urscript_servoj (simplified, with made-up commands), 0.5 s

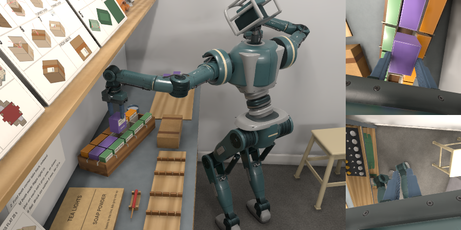R joints 99 64 -75 119 -75 109 73, 369 -274 250, 1 -1 -100, -27 -96 1, 15. L joints 83 123 -77 74 -88 98 -100, 84 736 187, 0 0 -100, 78 62 0, 49. Torso joints 334. Base. Camera -1243 1093 943, 78 -38 -49, -45 -89 -3
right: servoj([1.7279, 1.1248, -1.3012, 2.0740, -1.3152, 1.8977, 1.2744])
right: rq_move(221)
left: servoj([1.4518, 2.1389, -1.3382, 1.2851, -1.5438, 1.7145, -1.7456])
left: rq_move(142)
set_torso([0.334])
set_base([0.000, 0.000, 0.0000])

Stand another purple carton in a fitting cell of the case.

left: servoj([1.4554, 2.1321, -1.3648, 1.2621, -1.5468, 1.6895, -1.7657])
left: rq_move(161)
